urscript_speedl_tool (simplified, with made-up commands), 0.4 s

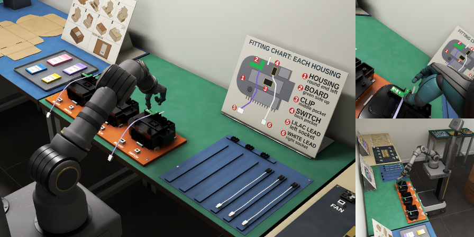R -90 966 1572, -15 98 14, 78 3 62, 19, tips 13 17 104, 13 62 105, 5 36 62. Base. Camera 1079, -1 55 84, 100 1 0

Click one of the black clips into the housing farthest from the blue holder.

speedl(in_tool([0.004, -0.001, -0.016, 0.00, 0.00, 0.00]), a=5)
rq_move(191)
set_thumb([0.000, 0.000, 0.000])
set_index([0.000, 0.000, 0.000])
set_middle([0.000, 0.000, 0.000])
set_base([0.000, 0.000, 0.000])
